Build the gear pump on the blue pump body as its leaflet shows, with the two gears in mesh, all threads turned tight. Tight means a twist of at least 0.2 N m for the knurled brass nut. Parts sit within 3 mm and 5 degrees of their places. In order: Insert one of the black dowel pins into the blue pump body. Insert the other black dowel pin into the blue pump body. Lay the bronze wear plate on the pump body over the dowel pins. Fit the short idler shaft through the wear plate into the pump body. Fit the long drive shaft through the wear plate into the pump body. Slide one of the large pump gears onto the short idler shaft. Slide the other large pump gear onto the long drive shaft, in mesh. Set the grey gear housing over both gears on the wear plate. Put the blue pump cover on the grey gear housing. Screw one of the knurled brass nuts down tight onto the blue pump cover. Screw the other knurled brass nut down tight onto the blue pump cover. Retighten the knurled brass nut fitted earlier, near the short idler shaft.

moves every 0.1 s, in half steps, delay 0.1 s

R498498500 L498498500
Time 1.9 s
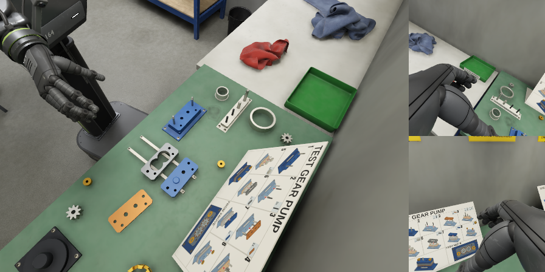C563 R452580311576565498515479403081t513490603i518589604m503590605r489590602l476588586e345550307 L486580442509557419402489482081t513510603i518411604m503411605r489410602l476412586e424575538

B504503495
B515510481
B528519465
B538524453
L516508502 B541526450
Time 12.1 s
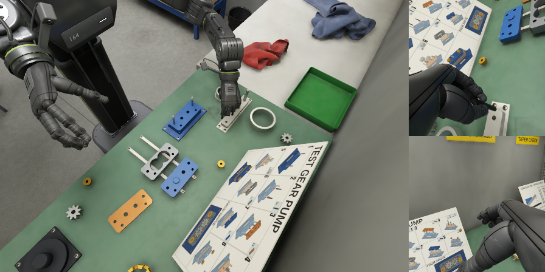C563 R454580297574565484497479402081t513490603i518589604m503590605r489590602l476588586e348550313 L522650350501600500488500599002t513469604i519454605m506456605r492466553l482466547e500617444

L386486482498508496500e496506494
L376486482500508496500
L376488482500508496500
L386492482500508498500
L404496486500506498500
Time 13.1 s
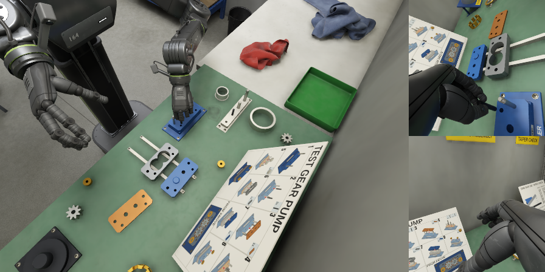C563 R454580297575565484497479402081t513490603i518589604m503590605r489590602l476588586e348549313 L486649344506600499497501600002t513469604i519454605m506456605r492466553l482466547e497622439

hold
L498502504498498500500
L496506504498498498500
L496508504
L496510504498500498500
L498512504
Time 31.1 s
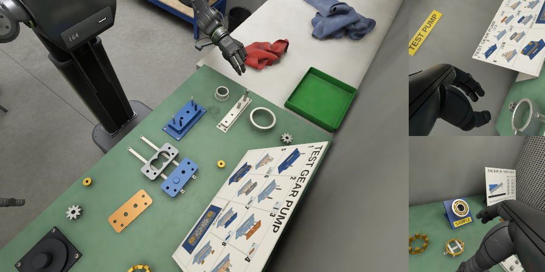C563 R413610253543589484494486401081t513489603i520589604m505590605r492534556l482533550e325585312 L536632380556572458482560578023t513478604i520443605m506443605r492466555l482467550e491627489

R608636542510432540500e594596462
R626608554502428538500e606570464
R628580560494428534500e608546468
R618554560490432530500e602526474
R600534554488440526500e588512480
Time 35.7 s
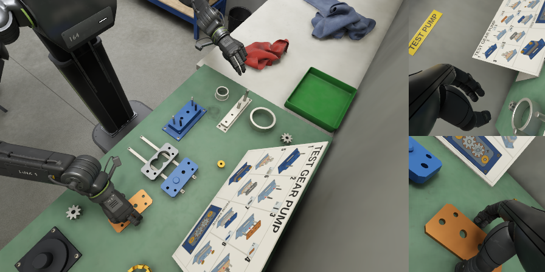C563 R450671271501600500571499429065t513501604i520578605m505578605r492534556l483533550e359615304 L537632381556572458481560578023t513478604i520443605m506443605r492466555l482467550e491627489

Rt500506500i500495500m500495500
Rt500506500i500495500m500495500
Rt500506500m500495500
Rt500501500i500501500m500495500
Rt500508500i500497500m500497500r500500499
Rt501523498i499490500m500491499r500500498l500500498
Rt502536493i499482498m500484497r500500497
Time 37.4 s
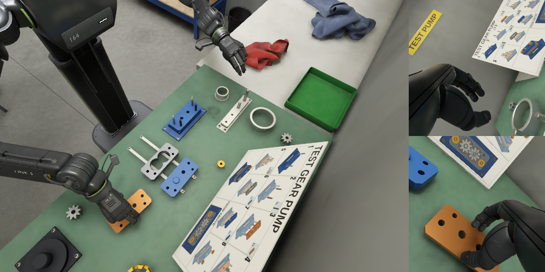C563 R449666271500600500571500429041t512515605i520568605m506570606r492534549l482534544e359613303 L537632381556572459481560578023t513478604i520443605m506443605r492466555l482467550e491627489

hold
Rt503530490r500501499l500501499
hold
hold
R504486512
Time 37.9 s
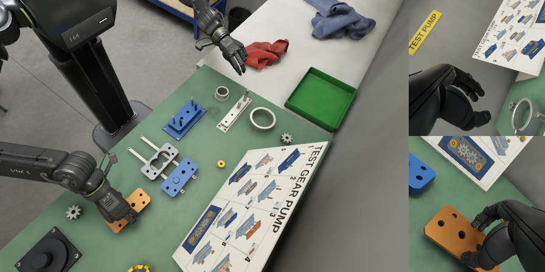C563 R449664271500600500571500429042t512515604i520567605m506570606r492535548l482535543e358612303 L537632380556572459481559578023t513478604i520443605m506443605r492466555l482467550e491627489

R510476526500498500500r499501499
R520468546
R530462566500496500500e520494496
R540460586e530500498
R546458600498496500500e542502498
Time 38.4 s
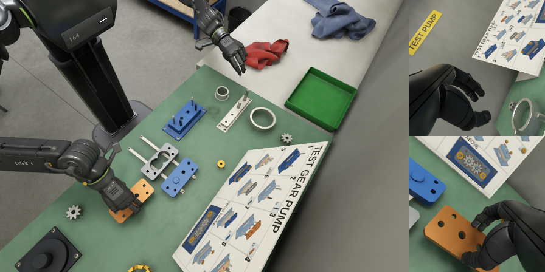C563 R453659279501600500572500430042t511515604i520567605m506570606r491536547l482535543e360612303 L537632380556572459481559578023t513478604i520443605m506443605r492466555l482467550e491627489

R550460608498496500500e552506500
R552462612e560496498
R552464614500496500500e568482496
R552464614500494500500e578464496
R550466614e580450496
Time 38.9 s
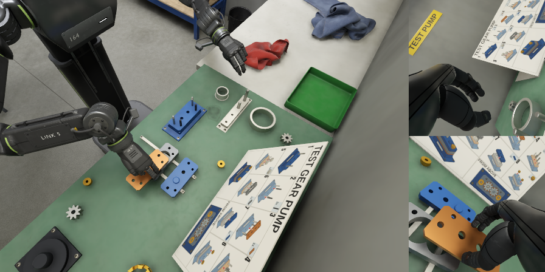C563 R464651302501600499573499432042t511515604i521567605m506570606r491536547l482535543e370611302 L537632381556572459481559578023t513478604i520443605m506443605r492466555l482467550e491627489

R550468614500496500500e590442502
R550470612500496500500e594438508
R552470612500496500500e600432516
R552474614500494500500e604428526 L498498502
R552476614e608420536
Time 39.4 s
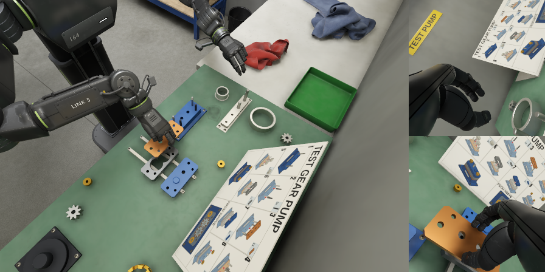C563 R475646325501600499575499434042t511514604i521567605m506570606r491536547l482535543e388600303 L537632381556572459481560578023t513478604i520443605m506443605r492466555l482467550e491626489

R550480614498496502500e610418550
R548482612498496502500e608418562
R544490600500496500500e592422564
R536498586500496500500e576436562
R526506560e554460548
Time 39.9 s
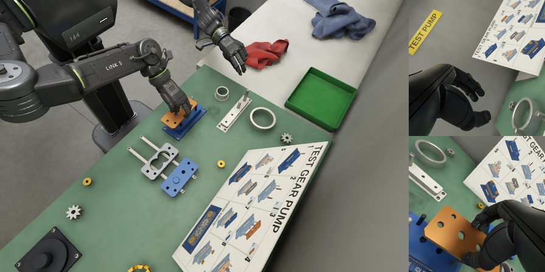C563 R486643349500600498577499437042t511514604i521567605m506570606r491536547l482535543e411583313 L537632381556572459481560578023t513478604i520443605m506443605r492466555l482467550e491626489

R514510538e536478534
R506508518e518490518
Re508496508
hold
hold
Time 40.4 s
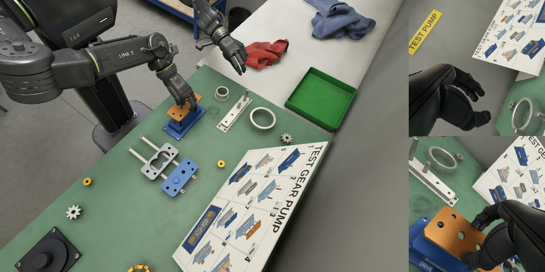C563 R489645355500600498578499437042t511514604i521567605m506570606r491536547l482535543e419577321 L537632381556572458481560578023t513478604i520443605m506443605r492466555l482467550e491626489

hold
hold
hold
R496496498
R494496498
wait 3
R496502500500504498500e504498504
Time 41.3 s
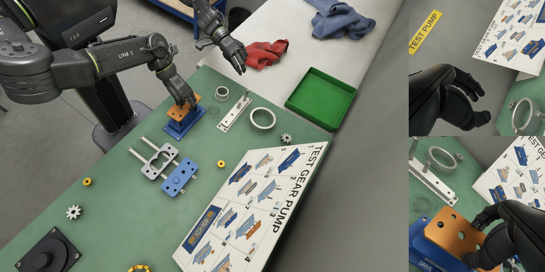C563 R489645355500600498578499437042t511514604i521567605m506570606r491536547l482535543e418577320 L537632381556572458481560578023t513478604i520443605m506443605r492466555l482467550e491626489

R494508502500508496500e506492508
R494510502e506490508
R494508502e506490508
R496506500e506490508
R496508500e506490508
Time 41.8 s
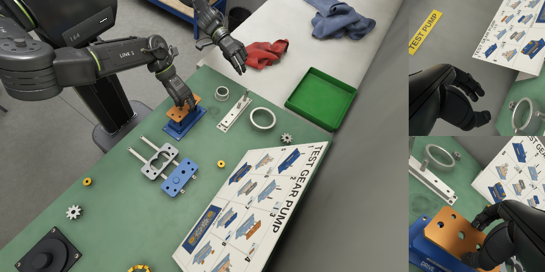C563 R489647355501600498576498435042t511514604i521567605m506570606r491536547l482535543e419576322 L537632381556572458481560578023t513478604i520443605m506443605r492466555l482467550e491626489

R496514500e506494508
R498516500e506502506
R498516500e506508504
R498514500e504508502
R496516500
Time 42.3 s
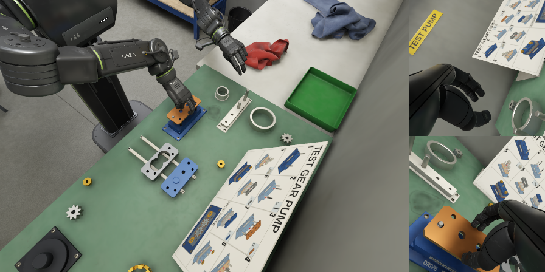C563 R489651355501600498576498435042t511514604i521567605m506570606r491536547l482535543e421575323 L537632381556572458481560578023t513478604i520443605m506443605r492466555l482467550e491626489

R496522500
R496526500500500498500
R496526500
R496526500
R496526500
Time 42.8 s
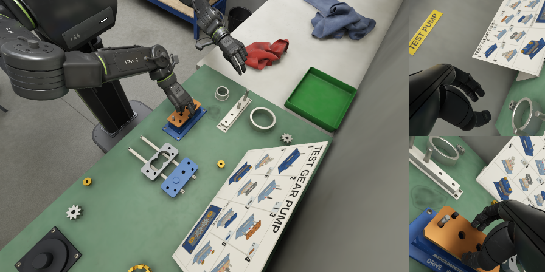C563 R489656355502600498576497435042t511514604i521567605m506570606r491536547l482535543e421579323 L537632381556572458481560578023t513478604i520443605m506443605r492466555l482467550e491627489

R496520500
R498514500
hold
hold
hold
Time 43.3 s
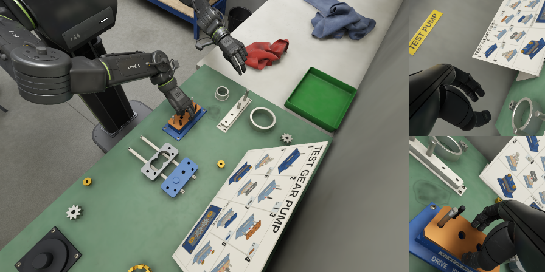C563 R489660355502600498576497435042t511514604i520567605m506570606r491536547l482535543e422582323 L537632381556572458481560578023t513478604i520443605m506443605r492466555l482467550e491626489

hold
R496502500t504528492i498487498m499485496r500500501l500500501
Rt503512498i499496500m499494498r500499503l500500502
Rt502494500i499506500m499504499r500498507l501498506
Rt502487500i500510500m499507500r500499505l500499504
R498500498t503484500i500511499m499508500
Rt502484499m500504500r500500502l500500501
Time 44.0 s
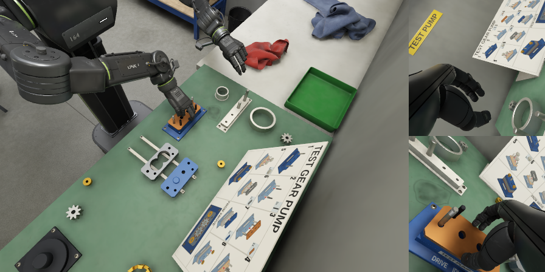C563 R489660355502600498576497435049t511512604i520573606m505574605r491534553l482534547e422582323 L537632381556572458481560578023t513478604i520443605m506443605r492466555l482467550e491627489

Rt501494500i500501500l500500501
Rt499500500r500500502
R494488496t499503500l500500501 L498502496504500504500
R490468488496498500500e490474494 L504508490512500514500
R478448470490494498500t500501500l501500501e474456482 L510518478522500526500
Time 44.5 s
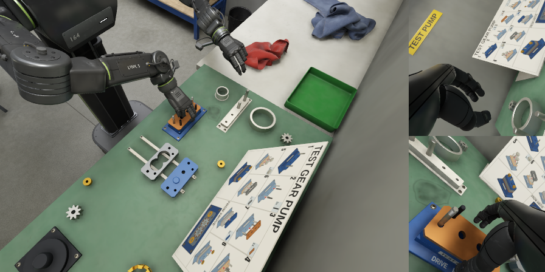C563 R489660355502600498576497435066t513500604i520578605m505578605r491534555l481534549e422582323 L537632381555572459481559578023t513478604i520443605m506443605r492466555l482467550e491626489

R460434446482488496500e452442468 L518528470532498538500
R444430420474482492500t500507500i500495500m500495500l501499501e428438454 L522538462540498548500
R430432400468478490500e406442444 L524546456544500556500
R422440388464474488500i500496500m500495500e388452440 L522550454544500560500
R416446382462472486500t500501500i500501500m500499500e372464440 L520550458540500556500
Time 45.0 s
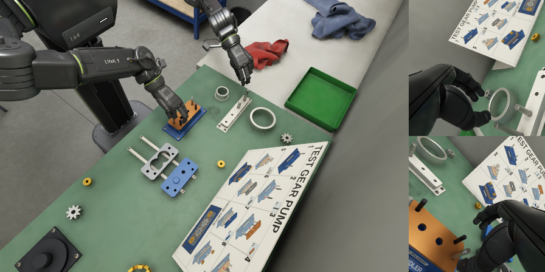C563 R481648343507599485581485443056t513506604i520574605m505574605r491534555l482533550e411571316 L541640375532592478467533589023t513478604i520443605m506443605r492466555l482467550e499620476

R414454380462472484500t500508500i500496500m500496500r500500499l500500499e348498434 L514548466532500546500
R412460378462472482500t500502500i500498500m500498500r500499500l500500499e320542432 L508542476522500532500
R412466378462472478500t500505500i500498500m500497500e292584439 L504532486512500518500
R410468376462472476500t500498500i500499500m500499500l500500501e278610465 L500518494506500508500
R414470378464474474500e288600495 L500506500
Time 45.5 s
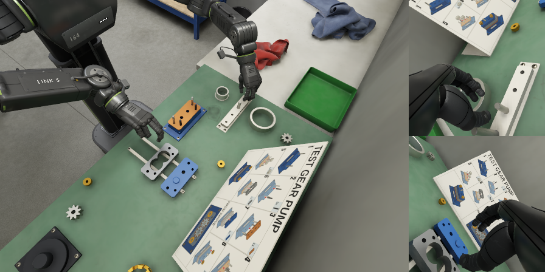C563 R465638316525589462587463468047t513511604i520571605m505570605r491533555l482533549e377572302 L543650369501600499462501593023t513478604i520443605m506443605r492466555l482467550e502617458

R420476386468478476500r500501500e314578518
R434482406474482480500e360556528
R450488430482486484500
R468494454488490490500
hold
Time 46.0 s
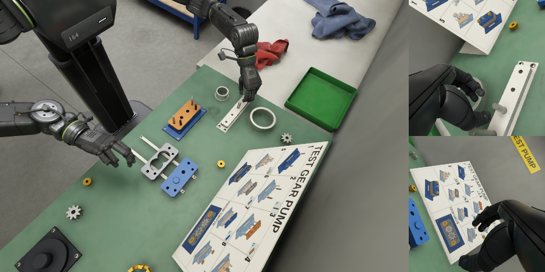C563 R450632294545575451583445492048t512509604i520570605m505570605r491534556l482533550e341588304 L543651369500600500462500592023t513478604i520443605m506443605r492466555l482467550e502617456

R492498492
hold
hold
hold
hold
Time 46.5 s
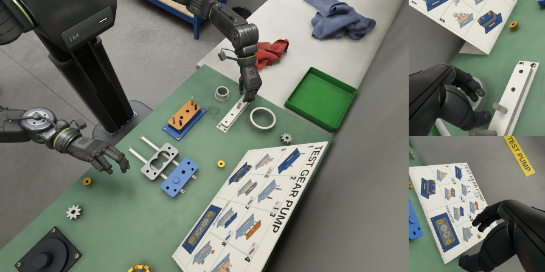C563 R448632291548572450582443495048t512509604i520570605m505570605r491534556l482533550e337589305 L544651369500600500462500592023t513478604i520443605m506443605r492466555l482467550e502617456

hold
R500498504
R502498506
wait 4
L494506502
L490516500
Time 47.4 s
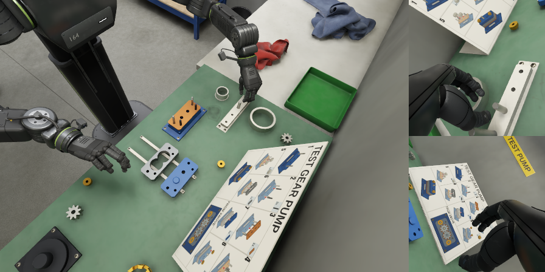C563 R449632291548572450582443495048t512509604i520570605m505570605r491534556l482533550e337589305 L544651369500600500462500592023t513478604i520443605m506443605r492466555l482467550e502617457

L488526498
L488530498
L492532500
L494532502
L498528502
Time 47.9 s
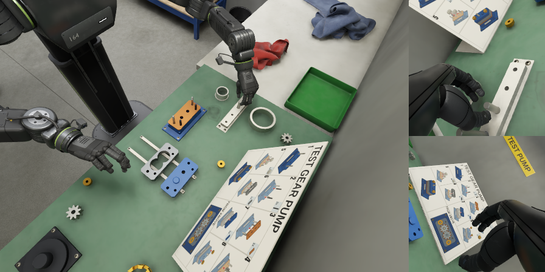C563 R449632291548572450582443495048t512509604i520570605m505570605r491534556l482533550e337589305 L542656368500600500462500592023t513478604i520443605m506443605r492466555l482467550e501620457

L498522502
L498514502
L498508502
hold
hold
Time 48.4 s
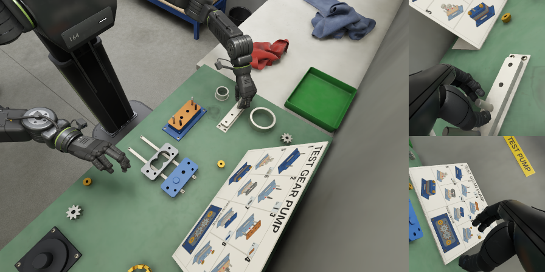C563 R449632291548572450582443495048t512509604i520570605m505570605r491534556l482533550e337589305 L541661368500600500462500592023t513478604i520443605m506443605r492466555l482467550e500622457

Lt500498500i500503500m500502500
Lt500496500i500505500m500505500
Lt500496500i500506500
Lt500496500i500506500m500505500
Lt500497500i500506500m500505500
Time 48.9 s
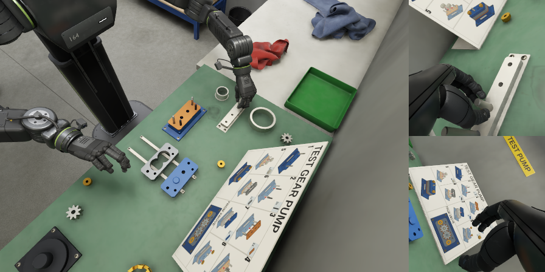C563 R449632291548572450582443495048t512509604i520570605m505570605r491534556l482533550e337589305 L541661368500600500462500592014t513475604i520449606m506448605r492466555l482467550e500622457

Lt500497500i500506500m500505500
Lt500497500i500506499m500505500
Lt500501500i500506499m500505500
Lt500497499i499502499m499501499
Lr500500498l500500499
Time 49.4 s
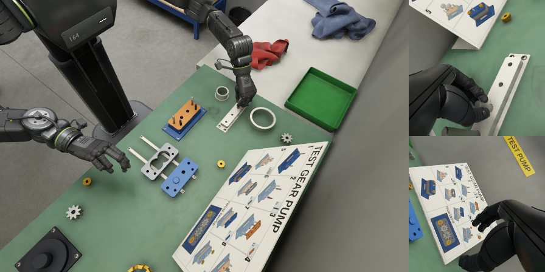C563 R449632291548572450582443495048t512509604i520570605m505570605r491534556l482533550e337589305 L542661368500600500462500592007t513474605i521456606m506454606r492466555l482467550e500622457

Ll500500498
L500496502r499500498
L500492502
L500486502
L498480502
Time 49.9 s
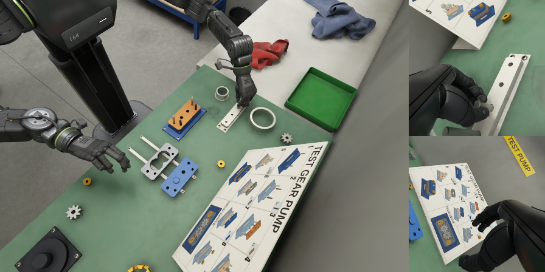C563 R449632291548572450582443495048t512509604i520570605m505570605r491534556l482533550e337589305 L542661368500600500462500592007t513473604i520454605m505452605r491466553l482467548e500622457

L498474502
L498468502
L498460502
L498458502
L498468502
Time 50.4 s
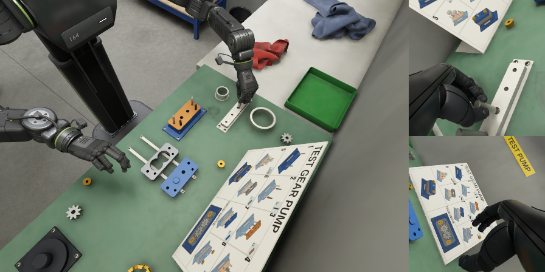C563 R449632291548572450582443495048t512509604i520570605m505570605r491534556l482533550e337589305 L542655368500600500462500592007t513473604i520454605m505452605r491466553l482467548e501620457

hold
hold
hold
hold
L484496498500496502500
L466492492500492502500
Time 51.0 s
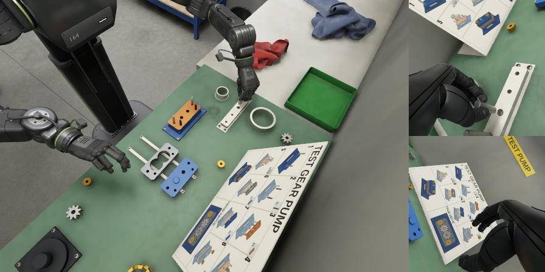C563 R449632291548572450582443495048t512509604i520570605m505570605r491534556l482533550e337589305 L542652368500600500462500592007t513473604i520454605m505452605r491466553l482467548e502618457

L440490484500484500500
L418486478502478500500
L396482470502472500500e498502486
L380480466502468502500e506484476
L372480462502466502500e510468464
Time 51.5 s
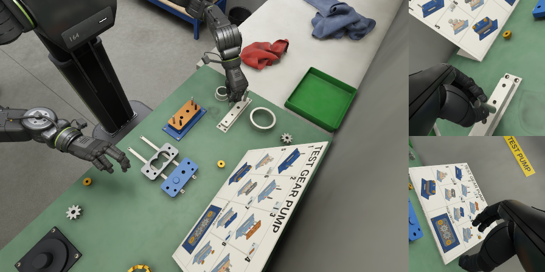C563 R449632291548572450582443495048t512509604i520570605m505570605r491534556l482533550e337589305 L529650364500600501451499587007t513473604i520454605m505452605r491466553l482467548e501620456

L368482462502464502500e512452448
L366482462504466502500e514428432
L368484462504466504500e514394418
L382490468504468502500e506378410
L402494476504472502500e496384416
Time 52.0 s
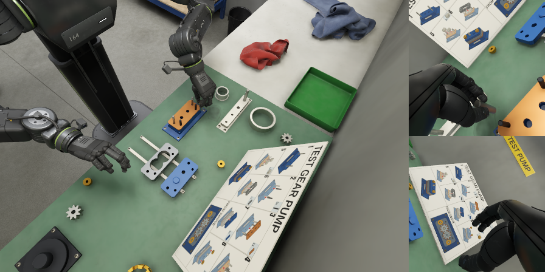C563 R449632291548572450582443495048t512509604i520570605m505570605r491534556l482533550e337589305 L501646355498600502431497573007t513472604i520454605m505452605r491466553l482467548e504608446

L430500484502480502500e490414436
L454502490502486502500e488444452
L476502496
hold
hold
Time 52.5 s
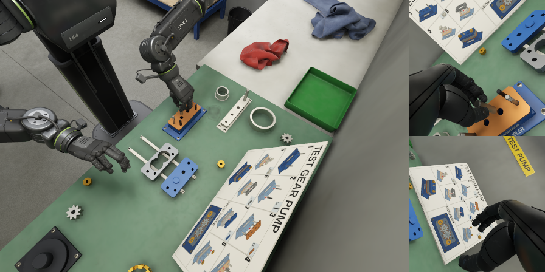C563 R448632291548572450582443495048t512509604i520570605m505570605r491534556l482533550e337590305 L486647351497600504421495562007t513472604i520454605m505452605r491466553l482467548e502591432

hold
L498504502498500498500e498500496
L498510500e498494494
L498512502e498488492
L500512502e496488492
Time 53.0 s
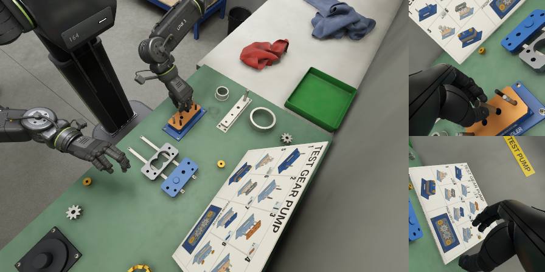C563 R448632291548572450582442495048t512509604i520570605m505570605r491534556l482533550e337589305 L486647351497600503421496561007t513472604i520454605m505452605r491466553l482467548e502590432

L500514502e496490490
L500520504e496492492
L500518504e496492490
L500516504e496490492
L500510502e496486492
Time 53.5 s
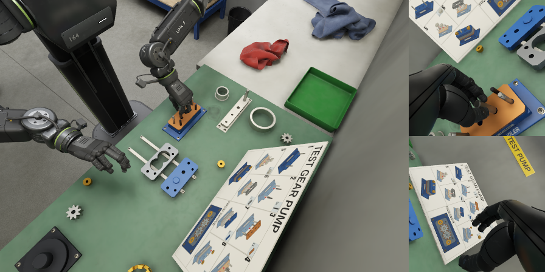C563 R448632291548572450582443495048t512509604i520570605m505570605r491534556l482533550e337589305 L486651351498600503421496561007t513472604i520454605m505452605r491466553l482467548e502588430

L500508502e496486492
L500506502e496484492
L500508504e496488492
L500514504e494492488
L500520504e494494488
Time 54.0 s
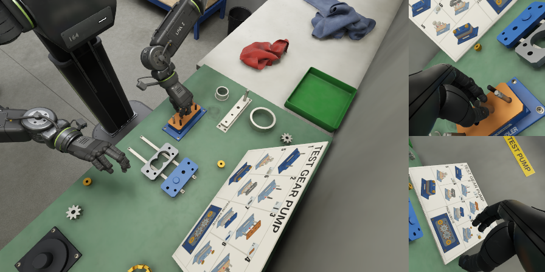C563 R448632291548572450582443495048t512509604i520570605m505570605r491534556l482533550e337589305 L486653351498600503421496561007t513472604i520454605m505452605r491466553l482467548e501585429

L498518502e494494488
L498512502e494490490
L498506502e496490494
L500502504
hold
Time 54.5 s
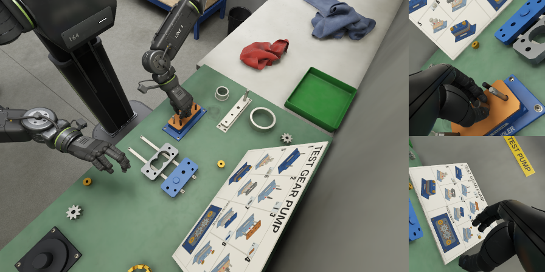C563 R448632291548572450582443495048t512509604i520570605m505570605r491534556l482533550e337590305 L486657351498600503421496561006t513472604i520455605m505452605r491466553l482467548e500583427

hold
Lt500498500i500501500r500500499
Lt500499500r500500499
Lt500501500i500499500m500499500r500500501
Lm500498500r500500501
Lt500502500i500498500m500498500
Lt500503500i500497500m500497500
